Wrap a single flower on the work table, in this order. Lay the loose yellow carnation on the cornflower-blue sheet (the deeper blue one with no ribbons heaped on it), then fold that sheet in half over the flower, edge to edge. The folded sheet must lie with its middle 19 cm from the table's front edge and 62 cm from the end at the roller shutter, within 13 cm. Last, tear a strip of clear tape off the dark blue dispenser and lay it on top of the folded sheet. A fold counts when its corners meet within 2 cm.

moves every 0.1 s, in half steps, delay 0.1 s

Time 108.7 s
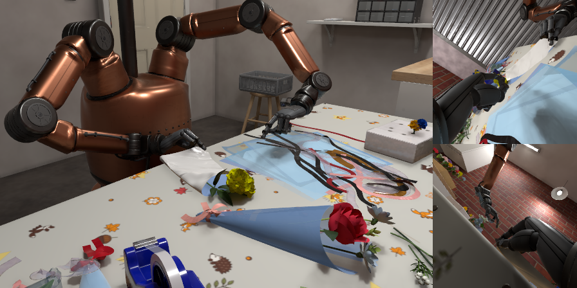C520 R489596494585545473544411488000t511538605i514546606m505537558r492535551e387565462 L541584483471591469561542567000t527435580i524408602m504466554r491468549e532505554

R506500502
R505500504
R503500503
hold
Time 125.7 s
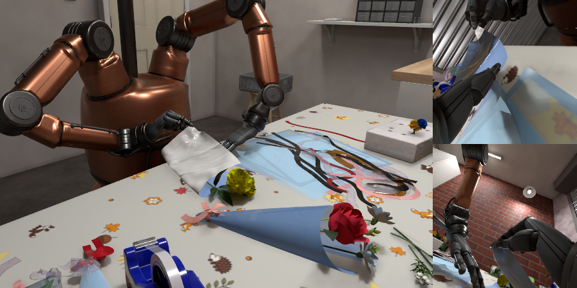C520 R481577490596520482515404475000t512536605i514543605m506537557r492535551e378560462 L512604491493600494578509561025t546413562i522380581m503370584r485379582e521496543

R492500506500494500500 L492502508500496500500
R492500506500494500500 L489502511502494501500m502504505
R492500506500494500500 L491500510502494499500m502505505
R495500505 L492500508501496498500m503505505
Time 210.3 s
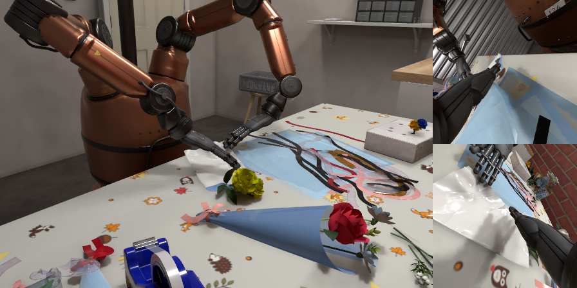C520 R492597460499600501600501501025t547587562i523621581m504628586r485622582e406505450 L524600505489599494586512549025t546413562i522380581m504371585r485379582e527495552

R502500501
hold
hold
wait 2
R481498517500496500500
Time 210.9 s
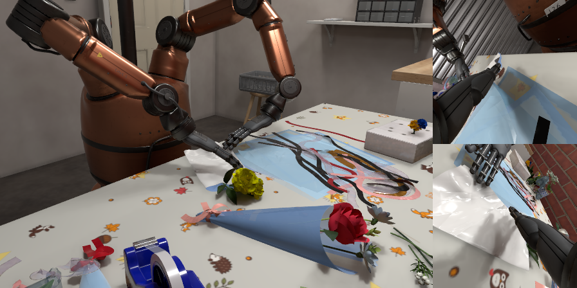C520 R492597460500600500600500501025t547587562i523621581m504628586r485622582e406506450 L524600505489599494586512549025t546413562i522380581m504371585r485379582e527495552

R463496537500494500500
R449494550498492499500
R445498557498490499500
R459512545500492500500
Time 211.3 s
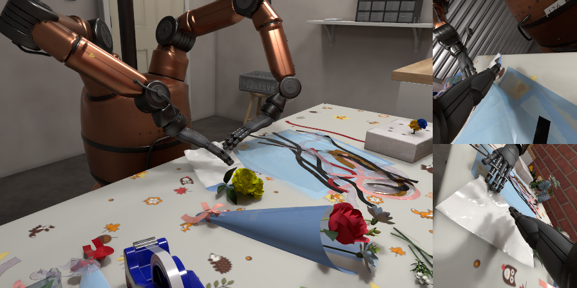C520 R484596469500600499600500506025t547587562i523621581m504628586r485622582e396508450 L524600505489599494586512549025t546413562i522380581m504371585r485379582e527495552

R478526527
R489530516500498500500
R496524507500498500500
R499514504
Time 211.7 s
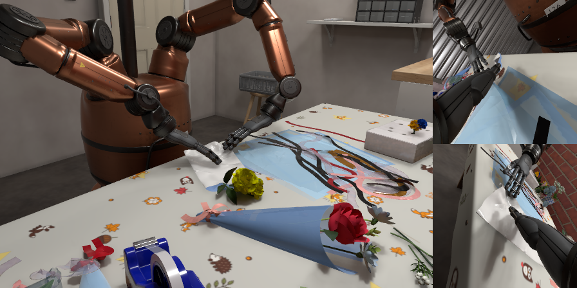C520 R479601474500600499600500509025t547587562i523621581m504628586r485622582e393514449 L524600505489599494586512549025t546413562i522380581m504371585r485379582e527495552

hold
hold
Rm500498503
hold
hold
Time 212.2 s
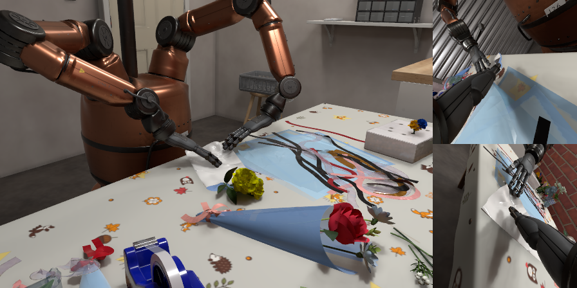C520 R479603475501600500600499509026t547587562i523621581m503630584r485622582e393516449 L524600505489599494586512549025t546413562i522380581m504371585r485379582e527495552

Rm501497504
hold
R498502499m501496504
R496502499m500496505
R492502498
R487502494
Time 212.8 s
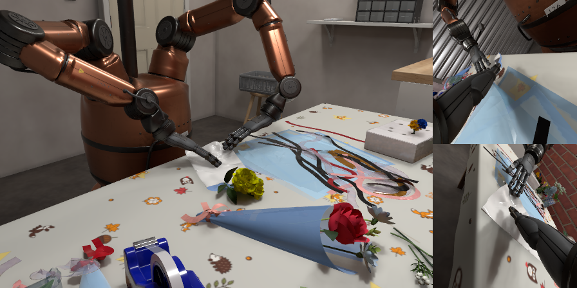C520 R478603475501600500600499509026t547587562i523621581m504631584r485622582e392516449 L524600505489599494586512549025t546413562i522380581m504371585r485379582e527495552

R485502494m500496504
R485502494m500497504
R487504494m500496504
R488502497m500494506
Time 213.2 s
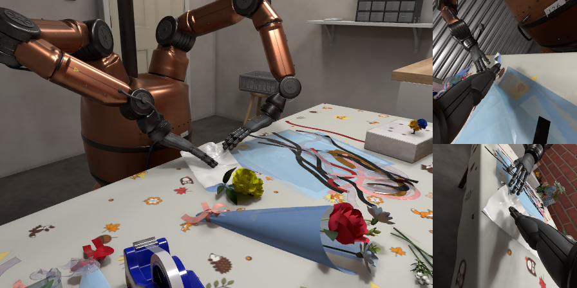C520 R476603473501600499600499509026t547587562i523621581m504631584r485622582e390515449 L524600505489599494586512549025t546413562i522380581m504371585r485379582e527495552

R490502497
hold
Rm499494506
hold
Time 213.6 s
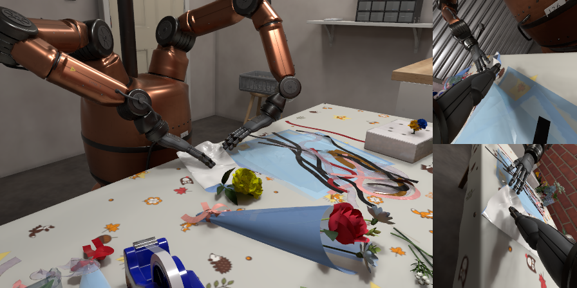C520 R475603473501600500600499509025t547587562i523621581m504630584r485622582e389514450 L524600505489599494586512549025t546413562i522380581m504371585r485379582e527495552

hold
Rm499494507
hold
R500498500500500500500
R500492500499500502500
